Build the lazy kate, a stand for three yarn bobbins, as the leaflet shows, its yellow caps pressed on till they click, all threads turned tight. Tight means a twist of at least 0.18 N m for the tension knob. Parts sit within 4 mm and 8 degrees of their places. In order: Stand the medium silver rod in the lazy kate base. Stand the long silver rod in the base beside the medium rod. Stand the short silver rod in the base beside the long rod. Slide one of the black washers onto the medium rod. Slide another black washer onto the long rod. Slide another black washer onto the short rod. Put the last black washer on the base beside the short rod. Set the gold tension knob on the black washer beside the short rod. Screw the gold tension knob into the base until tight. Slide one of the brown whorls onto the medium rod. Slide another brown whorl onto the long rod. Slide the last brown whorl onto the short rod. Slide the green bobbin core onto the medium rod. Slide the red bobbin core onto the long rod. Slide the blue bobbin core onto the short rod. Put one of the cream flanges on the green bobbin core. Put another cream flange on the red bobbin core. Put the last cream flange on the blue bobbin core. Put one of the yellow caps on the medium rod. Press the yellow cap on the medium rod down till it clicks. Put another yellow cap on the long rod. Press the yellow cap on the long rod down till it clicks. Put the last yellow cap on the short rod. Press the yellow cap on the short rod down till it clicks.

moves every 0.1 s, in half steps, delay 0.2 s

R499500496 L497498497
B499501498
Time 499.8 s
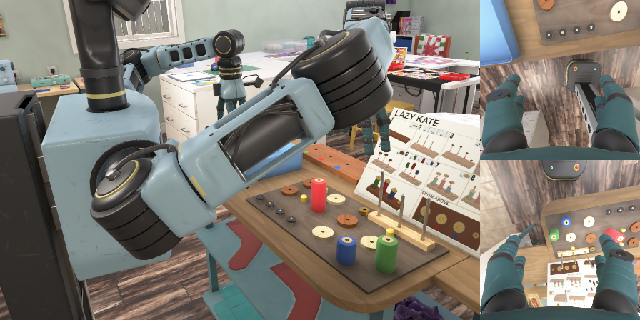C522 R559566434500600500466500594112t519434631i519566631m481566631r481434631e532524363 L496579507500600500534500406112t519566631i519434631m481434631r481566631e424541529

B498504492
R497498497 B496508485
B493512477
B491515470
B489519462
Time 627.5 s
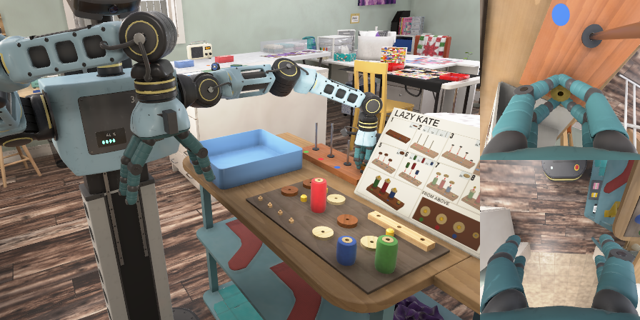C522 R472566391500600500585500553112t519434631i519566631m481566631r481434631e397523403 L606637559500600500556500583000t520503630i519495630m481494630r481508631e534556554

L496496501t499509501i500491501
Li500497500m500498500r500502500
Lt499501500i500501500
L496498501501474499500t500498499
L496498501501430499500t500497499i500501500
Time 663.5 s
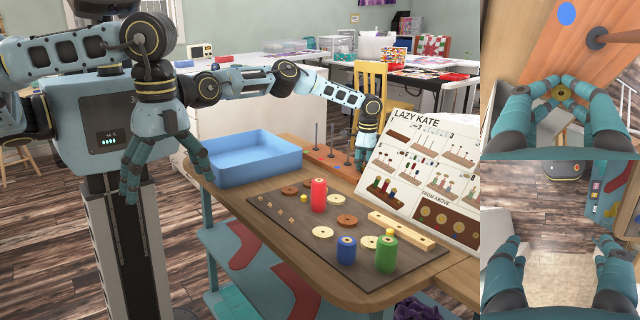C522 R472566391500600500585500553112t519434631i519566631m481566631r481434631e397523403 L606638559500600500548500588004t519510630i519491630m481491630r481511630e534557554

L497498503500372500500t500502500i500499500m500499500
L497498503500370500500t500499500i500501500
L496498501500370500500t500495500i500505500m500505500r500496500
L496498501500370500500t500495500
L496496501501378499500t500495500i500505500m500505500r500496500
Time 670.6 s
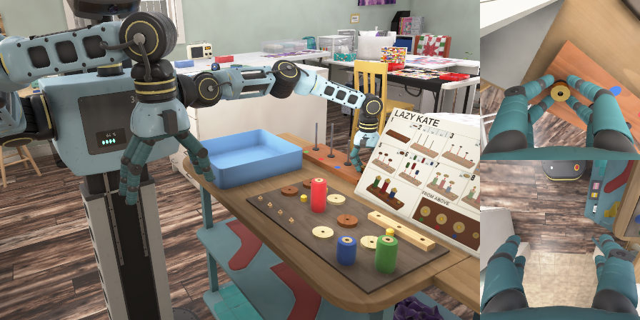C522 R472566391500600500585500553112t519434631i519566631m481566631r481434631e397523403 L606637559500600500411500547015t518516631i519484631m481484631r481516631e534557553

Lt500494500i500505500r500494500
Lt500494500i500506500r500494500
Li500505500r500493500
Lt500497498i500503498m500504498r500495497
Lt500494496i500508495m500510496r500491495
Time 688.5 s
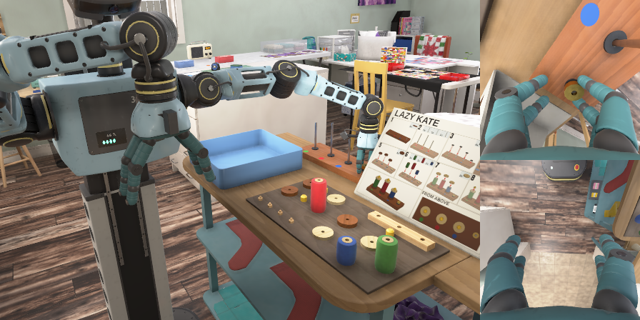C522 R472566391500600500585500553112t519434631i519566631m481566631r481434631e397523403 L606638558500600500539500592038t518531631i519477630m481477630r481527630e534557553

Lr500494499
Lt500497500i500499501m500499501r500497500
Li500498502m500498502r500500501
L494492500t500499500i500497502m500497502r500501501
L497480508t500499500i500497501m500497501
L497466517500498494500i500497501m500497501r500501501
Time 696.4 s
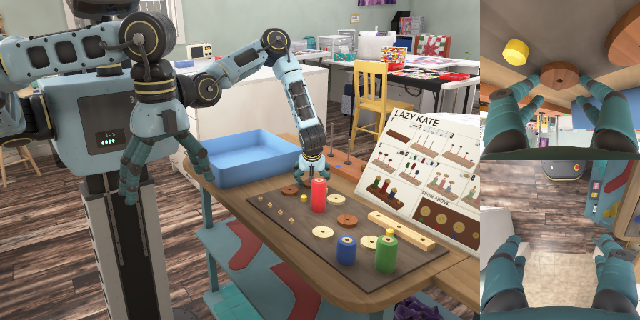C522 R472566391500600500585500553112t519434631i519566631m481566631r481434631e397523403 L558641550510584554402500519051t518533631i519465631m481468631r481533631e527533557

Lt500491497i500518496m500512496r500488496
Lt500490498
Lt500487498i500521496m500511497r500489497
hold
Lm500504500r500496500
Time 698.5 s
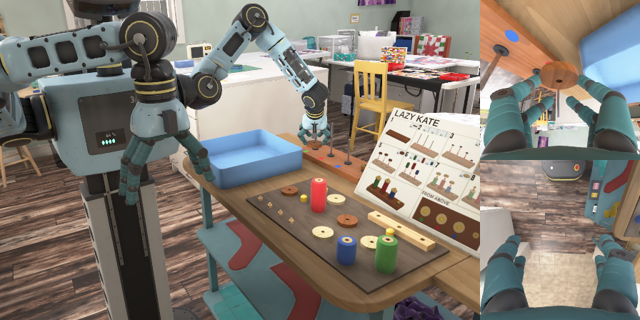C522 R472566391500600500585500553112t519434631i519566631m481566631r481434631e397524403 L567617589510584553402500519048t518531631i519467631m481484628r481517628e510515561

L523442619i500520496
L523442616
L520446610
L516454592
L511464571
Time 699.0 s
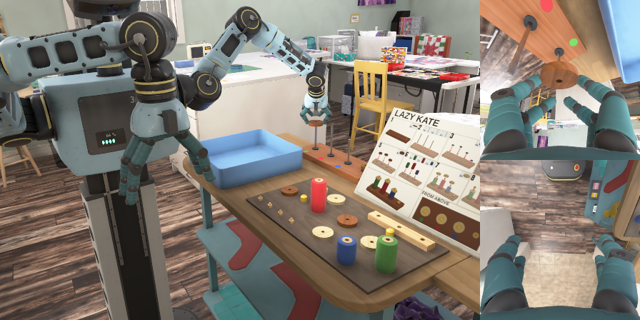C522 R472566391500600500585500553112t519434631i519566631m481566631r481434631e397524403 L573605614510584553402500519047t518530631i519467631m481487627r481514627e505517567

L506478542
hold
Lt500489498i500518497m500498501r500502501
Lt500493499i500512498m500493502r500507502
Lt500494499i500511498m500492502r500508502
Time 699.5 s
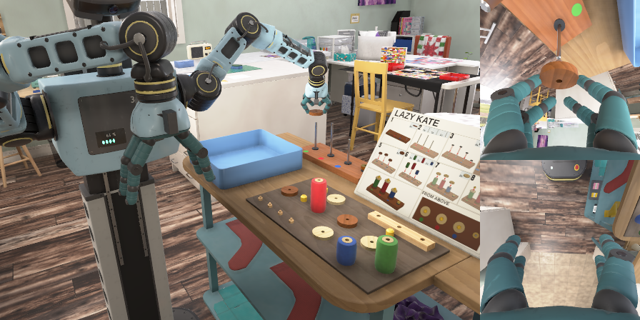C522 R472566391500600500585500553112t519434631i519566631m481566631r481434631e397524403 L575600626510584554402500519047t518530631i519467631m481487627r481514627e504521571

hold
Lt500492498i500514497m500499500r500501500
Lt500490498i500516497m500503499r500497499
Lt500489498i500517497m500505499r500495499
Lt500488498i500519497m500506499r500494499
Lt500487497i500520495m500506498r500494498
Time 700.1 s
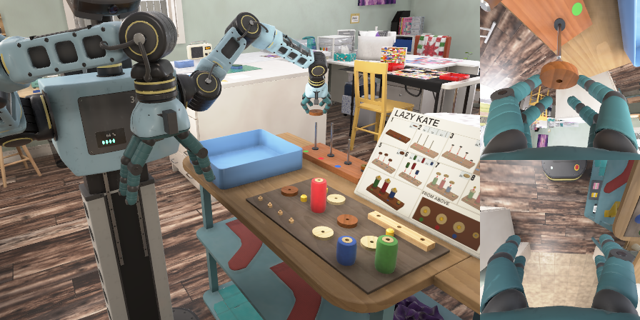C522 R472566391500600500585500553112t519434631i519566631m481566631r481434631e397524403 L575600626510584554402500519048t518531631i519467631m481481629r481519629e504521571

Lm500504499r500496499
hold
Lt500491498i500515497m500496501r500504501
L499500501t500494500i500510499m500491503r500509503
L499514501t500494499
L497530500t500493499i500512498m500495501r500505501
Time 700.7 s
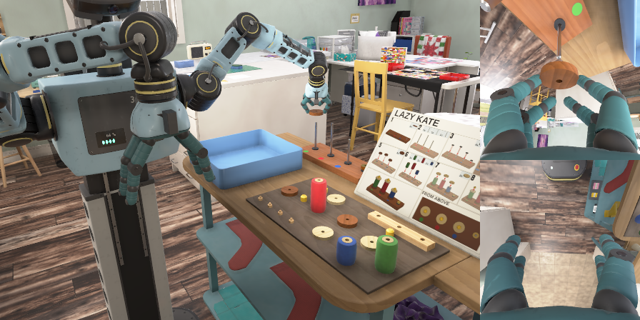C522 R472566391500600500585500553112t519434631i519566631m481566631r481434631e397524403 L575600626510584554402500519048t518531631i519467631m481485628r481515628e504521571

L497540500t500491499i500514498m500500499r500500499
L497540500t500490498i500516497m500503499r500497499
L499534499t500489498i500517497m500505499r500495499
L497532500t500488497i499519496m500506498r500494498
L497542500t500488497i499521495m500506498r500494498
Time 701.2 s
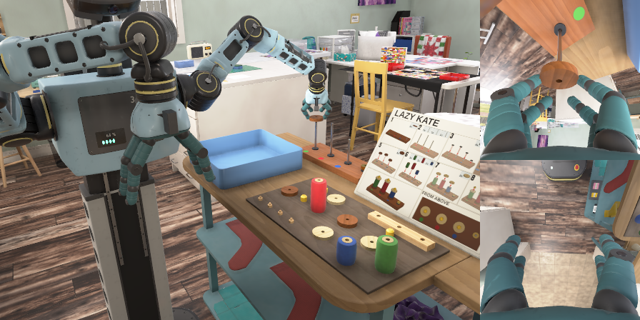C522 R472566391500600500585500553112t519434631i519566631m481566631r481434631e397524403 L575606626510584554402500519048t518531631i519467631m481481629r481519629e506524571

L497558500
L497578500
L497590500
L497592500
L496586499
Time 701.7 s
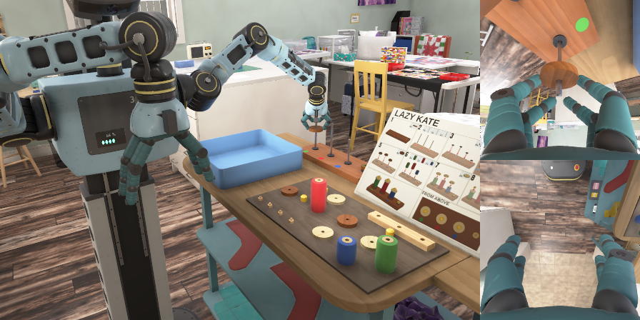C522 R472566391500600500585500553112t519434631i519566631m481566631r481434631e397524403 L575619626510584554402500519047t518530631i519467631m481487627r481513627e510529572

L496568499
L496548499t500491498i500515497
L497524500t500497499i500505499
Lt500501500i500499500m500499500r500501500
L497502500t500503500i500497500m500497500r500503500
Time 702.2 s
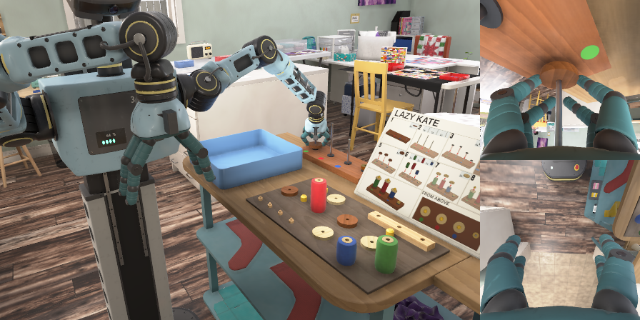C522 R472566391500600500585500553112t519434631i519566631m481566631r481434631e397524403 L575635626510584554402500519048t518531631i519467631m481487627r481513627e517538571

Lt500505500i500495500m500494500r500506500
Lt500513500i500487500m500477503r500523503
Lt500509500i500491500m500477504r500523504
Lt500503500i500498500m500481503r500519503
Li500503500m500490501r500510501
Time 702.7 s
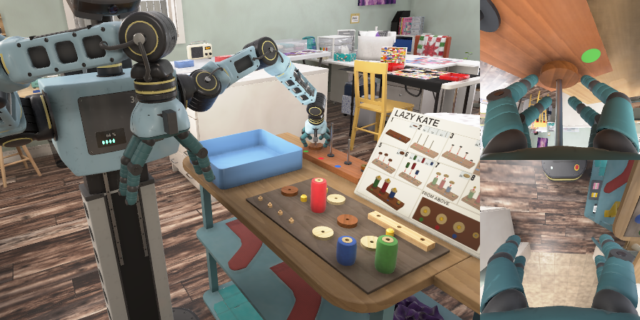C522 R472566391500600500585500553112t519434631i519566631m481566631r481434631e397524403 L575635626510584554402500519067t518541631i519458631m481474629r481526629e517539571

Lm500494500r500505500
Lm500497500r500503500
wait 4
L496498501
hold
hold
hold
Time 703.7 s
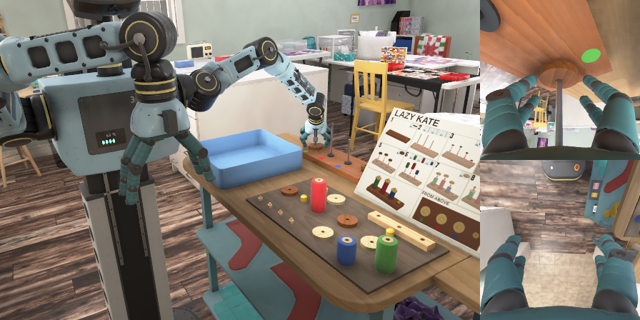C522 R472566391500600500585500553112t519434631i519566631m481566631r481434631e397524403 L575635626510584554402500519066t518541631i519459631m481460631r481540631e517539571

hold
Le489508511
Le473518527
Le462528538
Le456536541
Le455544540
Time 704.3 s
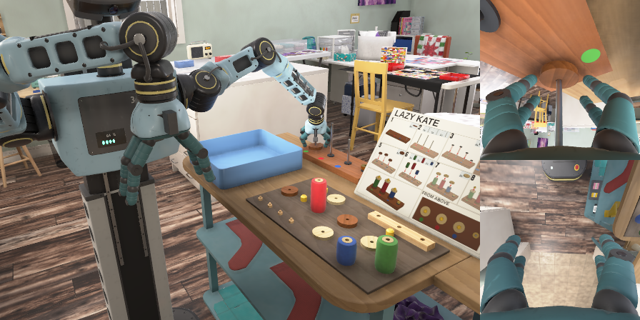C522 R472566391500600500585500553112t519434631i519566631m481566631r481434631e397524403 L575635626510584554402500519066t518541631i519459631m481460631r481540631e515540572

Le453554538
Le455560534
Le458564528
Re501498501 Le462568521
Le465572516
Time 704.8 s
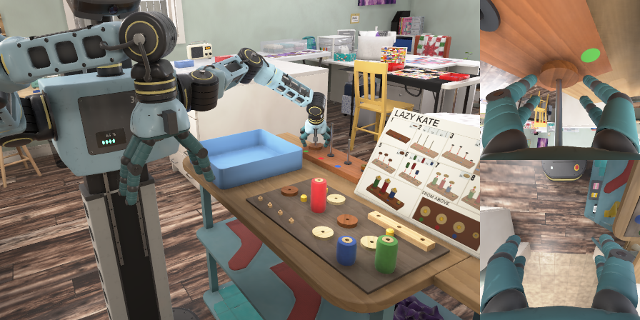C522 R472566391500600500585500553112t519434631i519566631m481566631r481434631e397524403 L575635626510584554402500519066t518541631i519459631m481460631r481540631e505549581

Le470576510
Le475568503
hold
hold
hold
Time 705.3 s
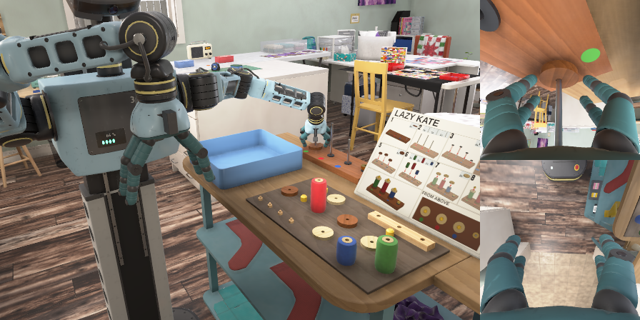C522 R472566391500600500585500553112t519434631i519566631m481566631r481434631e397524403 L575635626510584554402500519066t518541631i519459631m481460631r481540631e498564585

hold
L496474493
L494446486
L493410479
L493388473e477464511
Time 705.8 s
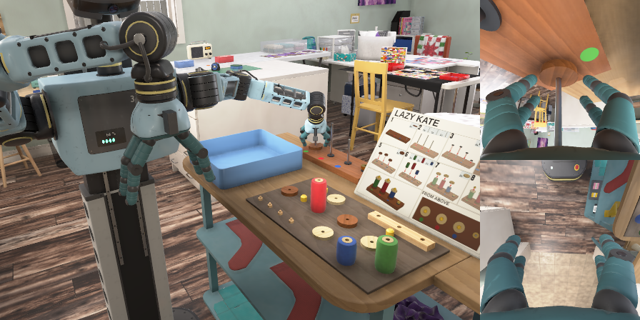C522 R472566391500600500585500553112t519434631i519566631m481566631r481434631e397523403 L575633625510584554402500519066t518541631i519459631m481460631r481540631e497566585

L492372466e479460510
L493368459t500501500m500499500r500501500e482462507
L493378439500504500500
L494398418500510500500
L494432393499516501500
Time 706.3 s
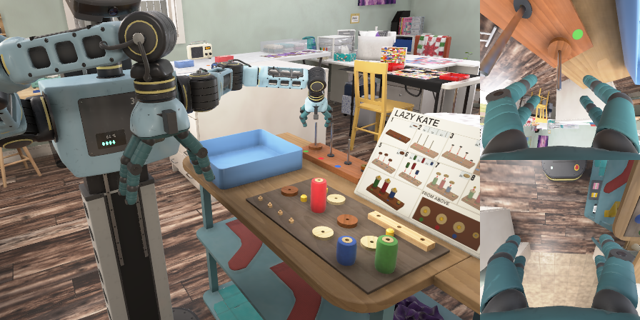C522 R472566391500600500585500553112t519434631i519566631m481566631r481434631e397524403 L574609618511584554402500519066t518541631i519459631m481459631r481541631e491558587

L497464376499520501500
L499492366499522501500
L500508361499524501500e518506496
L499514360499524501500e531508492
L499516360499524501500e535508490
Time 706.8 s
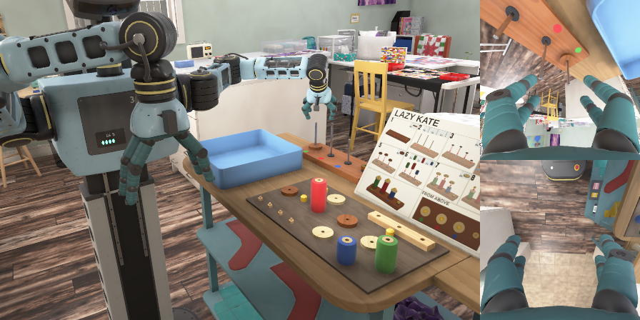C522 R472566391500600500585500553112t519434631i519566631m481566631r481434631e397524403 L574598594518584552405500532067t518542631i519459631m481459631r481541631e490553587

L499516357499524501500e550506484
L499518357499524501500e555508482
L499516357499524501500
L499518360497526500500
L499516360497526500500
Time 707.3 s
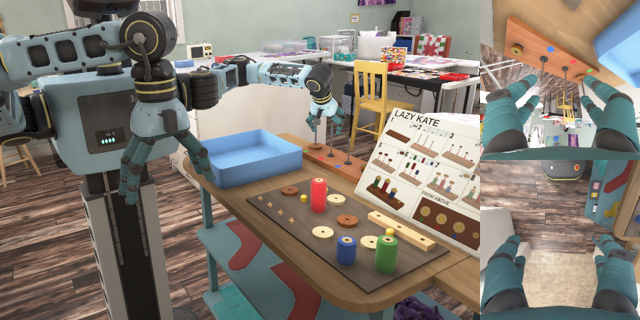C522 R472566391500600500585500553112t519434631i519566631m481566631r481434631e397523403 L574602564526584548412500548067t518542631i519459631m481459631r481541631e498555585

L499518360497526500500
L499516360499524501500e582510446
L499516360500524500500
L499516360500524500500
L499516360499524499500
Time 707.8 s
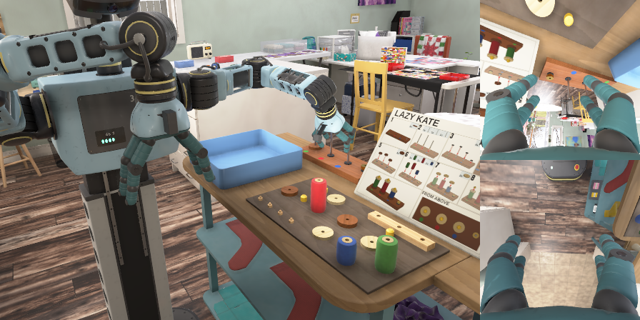C522 R472566391500600500585500553112t519434631i519566631m481566631r481434631e397523403 L574606533534584543423500563067t518542631i519459631m481459631r481541631e513555577

L497516361497524500500
L499518363497526500500
L499534368499524501500
L499554380497522500500
L497582407497518500500
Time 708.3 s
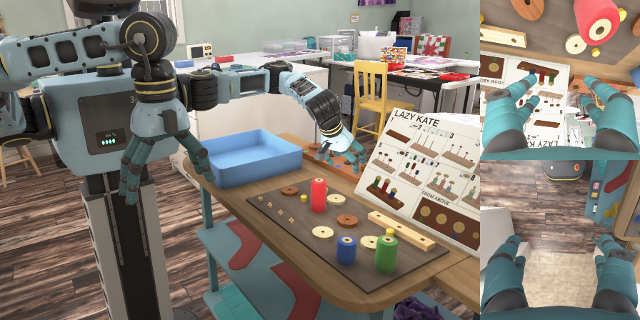C522 R472566391500600500585500553112t519434631i519566631m481566631r481434631e397523403 L575610503541584536435499576067t518542631i519459631m481459631r481541631e530556559

L497600435499514499500
L496600465
L497582486
L497550497497502500500
L497524503
